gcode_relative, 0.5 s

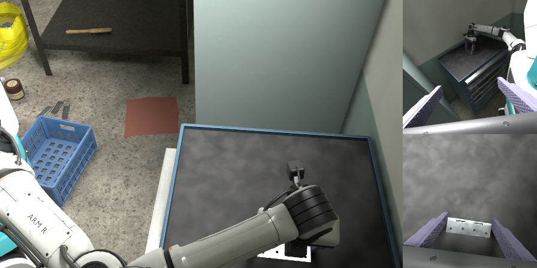R 430 -600 18, 25 24 -94, 69 -72 0, 101. L 284 83 419, 18 -79 -59, -98 -18 -6, 128. Camera 40 -823 780, 43 53 -73, 77 -63 0

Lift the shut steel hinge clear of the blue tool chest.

T1 G91 G1 X-4.4 Y-0.4 Z68.5 A-7.6 B-4.9 C-1.0 S84.8
